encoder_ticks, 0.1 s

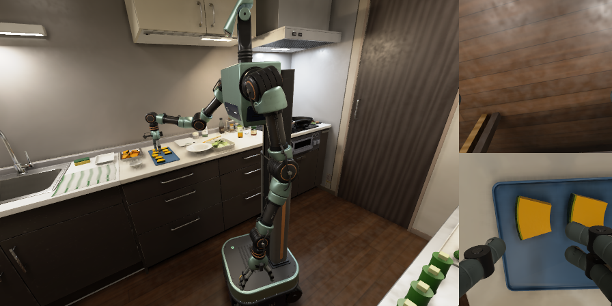R joints 32 30 69 26 -103 64, 551 -469 939, 0 1 -100, 27 -96 0, 51, tips 0 -35 146, 12 33 147, -12 33 147. L joints -17 6 43 -1 -20 1, 140 316 504, 10 9 -99, -99 4 -9, 126, tips 0 75 145, 12 -74 147, -12 -74 147. Torso joints 796. Base. Camera 360 851 1359, -22 -91 -36, -96 26 -6
2413,2392,2833,2349,873,2771,51,0,-35,146,12,33,147,-12,33,147,1854,2112,2536,2042,1818,2055,126,0,75,145,12,-74,147,-12,-74,147,796,0,0,2048

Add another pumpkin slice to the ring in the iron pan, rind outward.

2410,2386,2825,2341,884,2772,51,0,-35,146,12,34,147,-12,34,147,1854,2112,2535,2043,1818,2054,126,0,75,145,12,-74,147,-12,-74,147,796,0,0,2048
